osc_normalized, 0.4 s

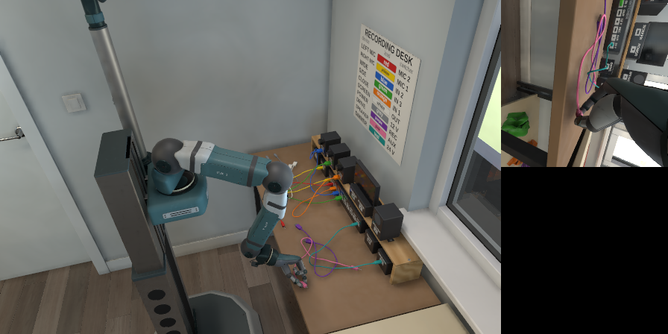R 428 -189 22, 30 -73 -61, 92 38 0, 0, tips 13 35 125, 16 56 126, 6 45 63. Base. Camera 164 -1003 1219, 12 79 -60, 97 -21 -9

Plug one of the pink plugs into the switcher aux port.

[-0.031, 0.337, 0.184, -0.071, 0.087, 0.255, 1.00, -0.014, -0.041, 0.018, -0.003, 0.037, 0.019, 0.000, 0.003, -0.006, 0.000, 0.000, 0.000]
